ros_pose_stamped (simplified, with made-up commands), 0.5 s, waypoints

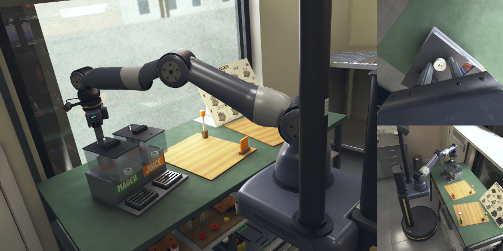R 638 335 217, 0 0 -100, 92 -40 0, 41. Base. Camera -357 668 620, 75 -55 -37, -62 -77 -13
pose: {position: {x: 0.6382, y: 0.3345, z: 0.2172}, orientation: {x: 0.836, y: 0.549, z: -0.002, w: 0.001}}
gripper: {position: 0.0406}
base: {forward: 0.0000, left: 0.0000, turn_left: 0.000}

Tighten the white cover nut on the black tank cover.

pose: {position: {x: 0.6382, y: 0.3348, z: 0.2176}, orientation: {x: 0.493, y: 0.870, z: -0.003, w: 0.001}}
base: {forward: 0.0000, left: 0.0001, turn_left: 0.000}
